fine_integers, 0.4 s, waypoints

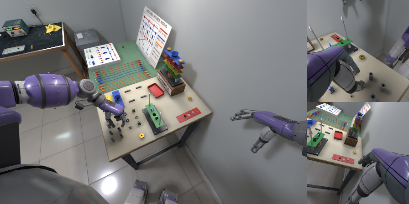R 328 -248 200, -8 16 -98, 91 42 0, 96, tips 15 -12 123, 21 106 124, 4 106 125, -13 107 122. L 282 255 61, -39 -14 -91, -33 94 0, 14, tips 15 -26 124, 15 -68 126, 7 -43 74, -10 -40 66. Base. Camera 94 20 605, 56 16 -82, 27 -96 0
32847,-24846,20022,-16063,-25213,-1355,9600,1497,-1207,12305,2108,10567,12423,397,10634,12532,-1252,10671,12162,28151,25484,6073,4567,-26829,1023,1426,1537,-2602,12396,1503,-6762,12561,664,-4293,7355,-975,-4038,6585,0,0,0

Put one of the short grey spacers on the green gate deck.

32858,-24867,20044,-16083,-25186,-1359,9600,1492,-1200,12307,2112,10562,12425,393,10631,12533,-1256,10666,12164,27948,25774,2520,4515,-26807,933,1469,1528,-2615,12395,1490,-6730,12554,659,-4306,7382,-982,-4088,6554,6,-25,2
